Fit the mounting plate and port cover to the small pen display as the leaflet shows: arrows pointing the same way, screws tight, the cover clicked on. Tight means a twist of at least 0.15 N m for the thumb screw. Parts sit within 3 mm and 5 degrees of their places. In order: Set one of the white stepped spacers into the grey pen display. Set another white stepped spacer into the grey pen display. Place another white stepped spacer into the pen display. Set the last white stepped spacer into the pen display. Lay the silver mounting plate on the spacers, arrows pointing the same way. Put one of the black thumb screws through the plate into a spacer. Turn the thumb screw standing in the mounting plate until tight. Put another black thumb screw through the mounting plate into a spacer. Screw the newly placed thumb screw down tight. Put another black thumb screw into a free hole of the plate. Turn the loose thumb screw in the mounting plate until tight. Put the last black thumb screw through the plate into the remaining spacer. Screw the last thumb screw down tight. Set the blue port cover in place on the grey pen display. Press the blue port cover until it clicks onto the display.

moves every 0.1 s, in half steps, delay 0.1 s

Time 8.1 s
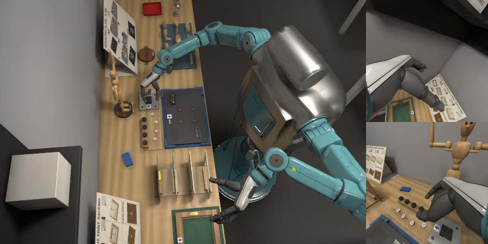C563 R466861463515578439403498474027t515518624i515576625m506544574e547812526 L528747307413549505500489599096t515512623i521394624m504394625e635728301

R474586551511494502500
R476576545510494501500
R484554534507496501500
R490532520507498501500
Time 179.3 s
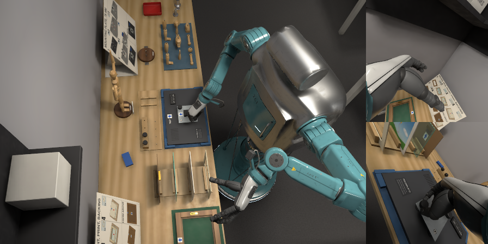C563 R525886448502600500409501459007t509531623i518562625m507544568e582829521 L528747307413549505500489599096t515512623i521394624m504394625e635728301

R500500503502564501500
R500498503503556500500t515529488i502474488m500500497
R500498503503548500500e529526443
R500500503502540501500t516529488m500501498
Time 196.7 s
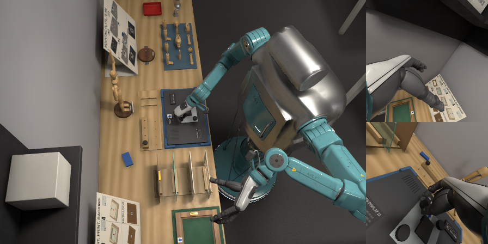C563 R506885446501600500404501471005t507531626i527558626m507545569e573833513 L528747307413549505500489599096t515512623i521394624m504394625e635728301

Rt509512496i494490495
Rt509513495i494490495
Rt508514495i494489495
Rt507514495
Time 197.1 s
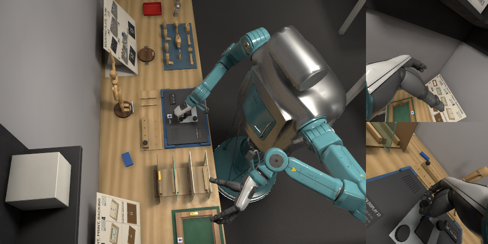C563 R506885446501600500404501471009t514529625i521562626m507545569e573833513 L528747307413549505500489599096t515512623i521394624m504394625e635728301

Rt506515495i497487496
hold
Rt498498499i497502500
Rt496495500i498505500
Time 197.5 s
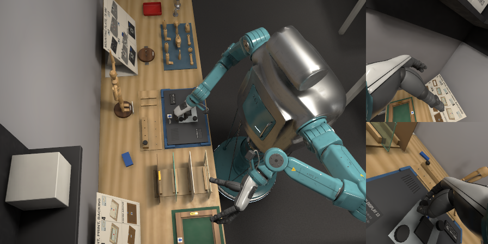C563 R506885446501600500404501471010t520529625i516563626m507545569e573833513 L528747307413549505500489599096t515512623i521394624m504394625e635728301

Ri500505500
Rt492497500i505503500
Rt488501500i511499500
Rt485505500i513495500
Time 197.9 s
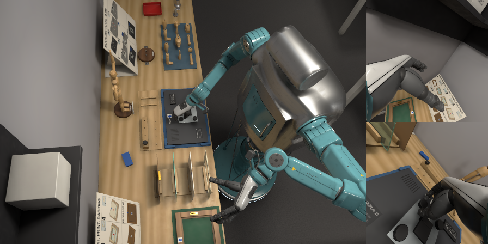C563 R506885447501600500404501471016t510525625i521567626m507545569e573833513 L528747307413549505500489599096t515512623i521394624m504394625e635728301

Rt489508500i511493500
Rt494510499i503491499
Rt501513498i496488498
Rt506515497i493486496
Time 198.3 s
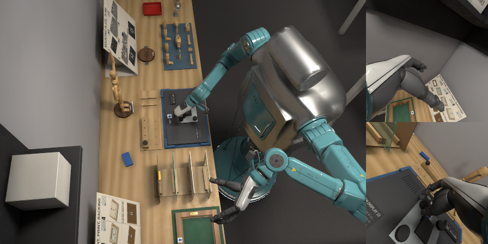C563 R506885446501600500404501472005t506531626i529558625m507545569e573833513 L528747307413549505500489599096t515512623i521394624m504394625e635728301

Rt508511498i494490497
hold
Rt508511497i494490496
Rt508512496i494490495
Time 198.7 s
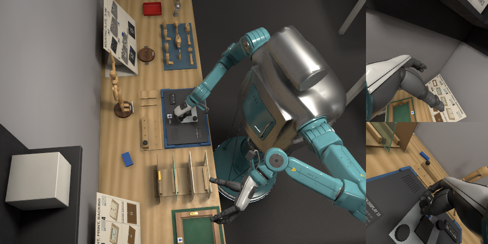C563 R506885446501600500404501471006t508531626i526558626m507545569e573833513 L528747307413549505500489599096t515512623i521394624m504394625e635728301

Rt508513496i494490495
Rt509513495i495489495
Rt508514495i495488495
Rt507515495
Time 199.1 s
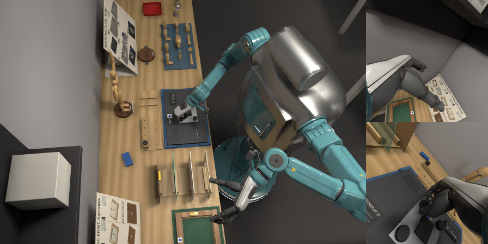C563 R506885446501600500404501471009t515529625i520562626m507545569e573833513 L528747307413549505500489599096t515512623i521394624m504394625e635728301

Ri497487496
Rt499499499i497501500
Rt497496499i498504500
Rt497495499i499505500
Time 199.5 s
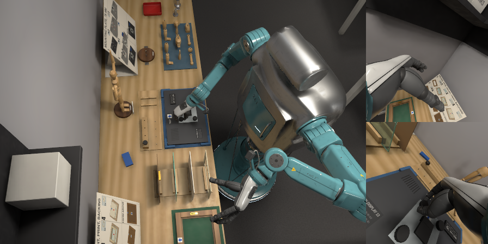C563 R506885447501600500404501471012t518527624i515565626m507545569e573833513 L528747307413549505500489599096t515512623i521394624m504394625e635728301

Rt495497500i503503500
Rt490500500i509500500
Rt486504500i514496500
Rt486507500i513494500
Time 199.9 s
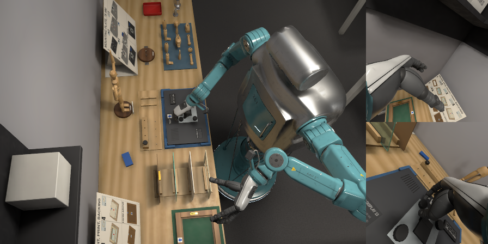C563 R506885447501600500404501471015t509525624i524566626m507545569e573833513 L528747307413549505500489599096t515512623i521394624m504394625e635728301

Rt491508500i506493500
Rt498511499i498490498
Rt504514497i493486496
Rt506516497i493486496
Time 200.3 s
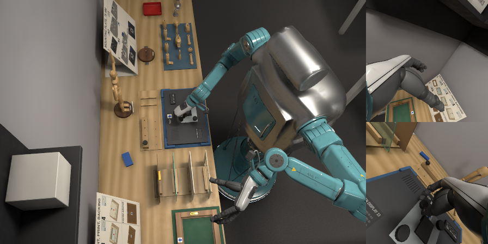C563 R506885446501600500404501472004t506532626i528557625m507545569e573833513 L528747307413549505500489599096t515512623i521394624m504394625e635728301

Rt508511498i495490497
Ri495491496
Rt509511497i494491496
Rt509512496i493490495
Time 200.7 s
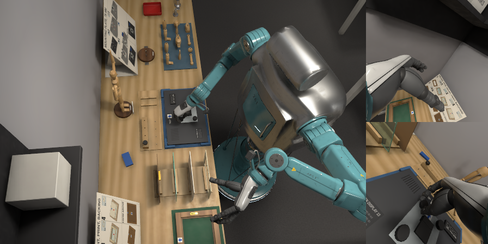C563 R506885446501600500404501471006t508531626i526558626m507545569e573833513 L528747307413549505500489599096t515512623i521394624m504394625e635728301

Rt510512495
Rt509514495i494489495
Rt508515495
Rt506515495i496487496
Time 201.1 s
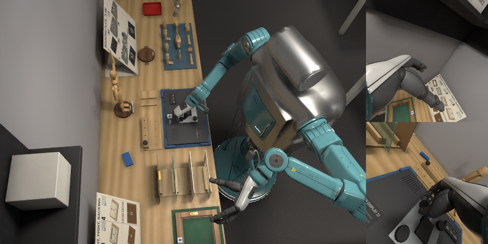C563 R506885446501600500404501471009t516529625i519562626m507545569e573833513 L528747307413549505500489599096t515512623i521394624m504394625e635728301

hold
Rt498498499i498503500
Rt496495500i500505500
Rt494495500i501505500
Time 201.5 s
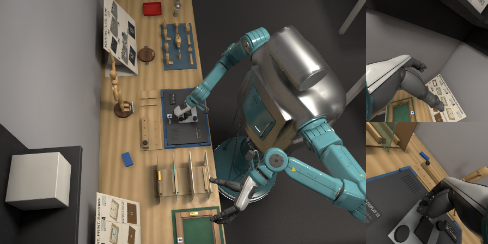C563 R506885447500600500404501471013t518527624i515565626m507545569e573833513 L528747307413549505500489599096t515512623i521394624m504394625e635728301

Rt491498500i507502500
Rt487502500i512498500
Rt486506500i514494500
Rt490508500i509493500
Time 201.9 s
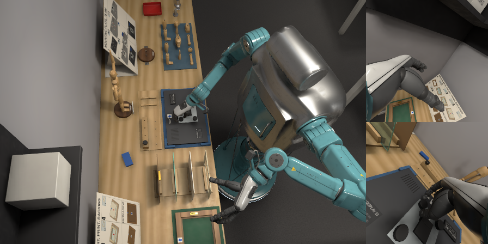C563 R506885446501600500404501471013t508526625i527565626m507545569e573833513 L528747307413549505500489599096t515512623i521394624m504394625e635728301

Rt495510499i501491499
Rt502513498i495487497
Rt506515497i493486496
Rt508511498i494490497
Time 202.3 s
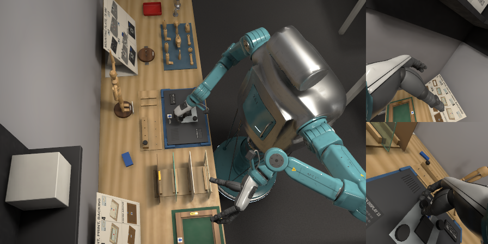C563 R506885446501600500404501471004t506532626i529557625m507545569e573833513 L528747307413549505500489599096t515512623i521394624m504394625e635728301

hold
Rt508511497i494491496
Rt509512496i494490495
Ri494490495
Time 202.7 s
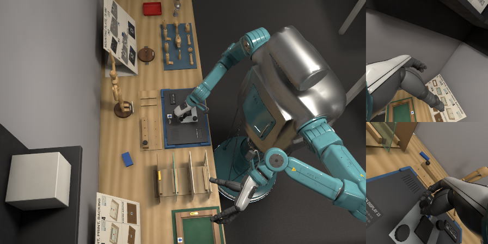C563 R506885446501600500404501471007t509530626i525559626m507545569e573833513 L528747307413549505500489599096t515512623i521394624m504394625e635728301

Rt509513495i494489495
Rt508514495i495488495
Rt507515495i496487496
hold
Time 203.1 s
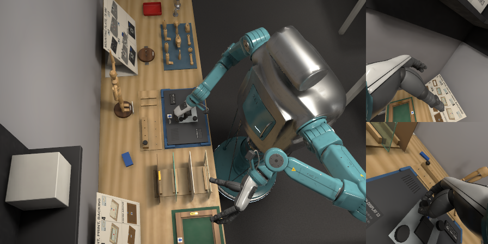C563 R506885446501600500404501471009t517529625i518562626m507545569e573833513 L528747307413549505500489599096t515512623i521394624m504394625e635728301

R499500504t499499499i497502500
Rt497496499i498505499
Rt497495500i499505500
Rt494497500i504503500
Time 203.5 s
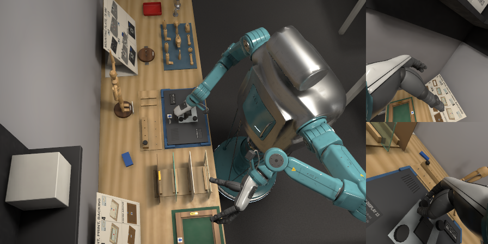C563 R506885447500600500404501471015t516526624i515566625m507545569e573833513 L528747307413549505500489599096t515512623i521394624m504394625e635728301

Rt489501500i510499500
Rt485505500i513495500
Rt487507500i512494500
Rt493509499i505492499
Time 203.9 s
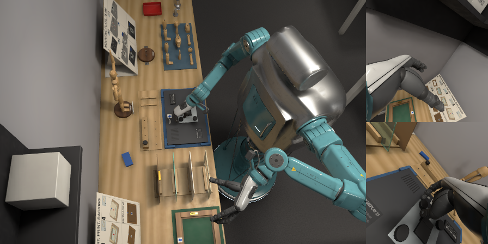C563 R506885446501600500404501471011t506528626i529563626m507545569e573833513 L528747307413549505500489599096t515512623i521394624m504394625e635728301

Rt500512498i498489498
Rt505515497i493486496
Rt508511498
Ri494490497
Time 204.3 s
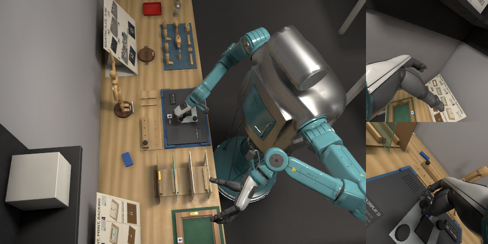C563 R506885446501600500404501471004t507532625i528557625m507545569e573833513 L528747307413549505500489599096t515512623i521394624m504394625e635728301

Rt508511498
Rt508511497i493490496
Rt508512496
Rt509513495i493490495
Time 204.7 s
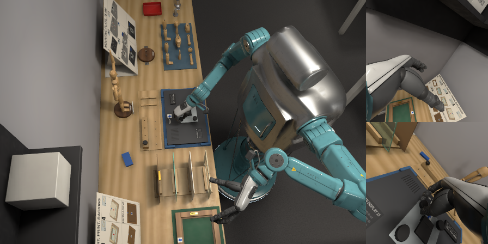C563 R506885446501600500404501471007t510530626i524560626m507545569e573833513 L528747307413549505500489599096t515512623i521394624m504394625e635728301

Rt509514495
Ri495488495
Rt505515495
Rt499500499i497501500
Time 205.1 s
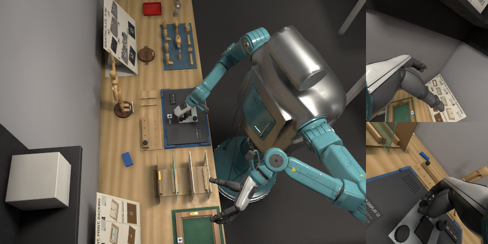C563 R506885446501600500404501471009t519529625i516562626m507545569e573833513 L528747307413549505500489599096t515512623i521394624m504394625e635728301

Rt497497499i499504500
Rt496495499i499505500
Rt496497500i502504500
Rt491499500i507501500
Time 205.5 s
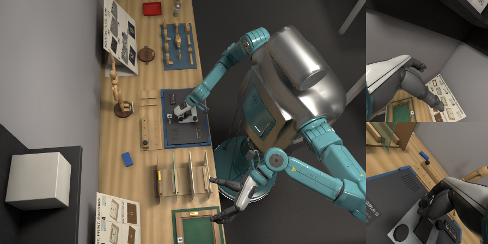C563 R506885447500600500404501471016t516525624i516567626m507545569e573833513 L528747307413549505500489599096t515512623i521394624m504394625e635728301

Rt487503500i513497500
Rt485507500i513493500
Rt491508500i508492500
Rt497511499i500490499
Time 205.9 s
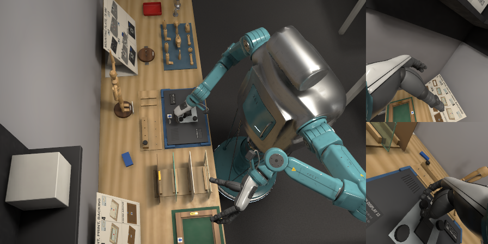C563 R506885446501600500404501471009t506529625i530562626m507545569e573833513 L528747307413549505500489599096t515512623i521394624m504394625e635728301

Rt503514498i494487497
Rt506516497i493486496
Rt508511498i494490497
Ri494491496
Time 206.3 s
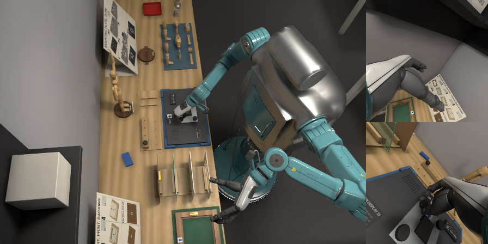C563 R506885446501600500404501471004t507532626i528557626m507545569e573833513 L528747307413549505500489599096t515512623i521394624m504394625e635728301

Rt509511497
Rt509512496i494490495
Rt509513495i494490495
Rt509513495i494489495
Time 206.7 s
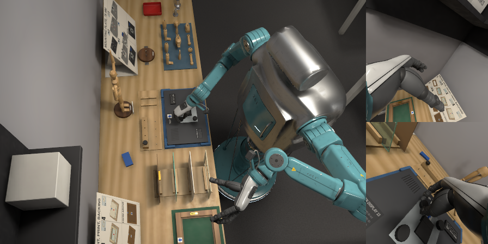C563 R506885446501600500404501471008t512530625i523560626m507545569e573833513 L528747307413549505500489599096t515512623i521394624m504394625e635728301

Rt508514495i495488495
Rt506515495i496487495
Ri498486496
Rt498498499i498502500
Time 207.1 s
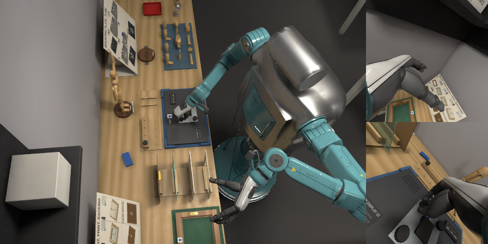C563 R506885446501600500404501471009t519529625i516563626m507545569e573833513 L528747307413549505500489599096t515512623i521394624m504394625e635728301

Rt497495499i499505500
R499500504t495495500i500505500
Rt492498500i505503500
Rt488501500i511499500
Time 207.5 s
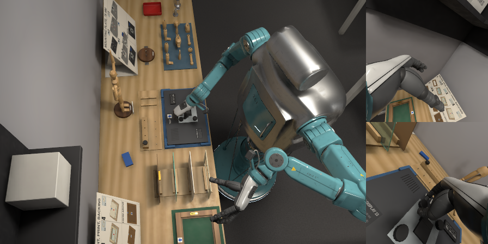C563 R506885447500600500404501471017t514524624i517568626m507545569e573833513 L528747307413549505500489599096t515512623i521394624m504394625e635728301

Rt486506500i514494500
Rt489508500i511493500
Rt494509499i503491499
Rt501512498i496488497
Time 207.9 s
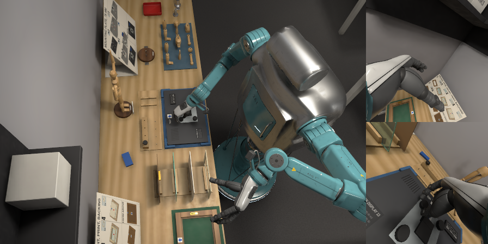C563 R506885446501600500404501471007t506530625i531560626m507545569e573833513 L528747307413549505500489599096t515512623i521394624m504394625e635728301

Rt505515497i492486496
Rt508511498i494490497
hold
Ri495491496
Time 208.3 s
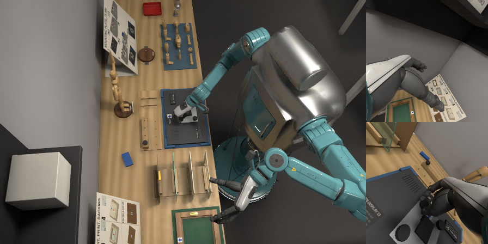C563 R506885446501600500404501471005t508531625i527558626m507545569e573833513 L528747307413549505500489599096t515512623i521394624m504394625e635728301

Rt508512497i494490496
Rt509512496i494490495
Rt509513495i494489495
Rt508514495i494488495
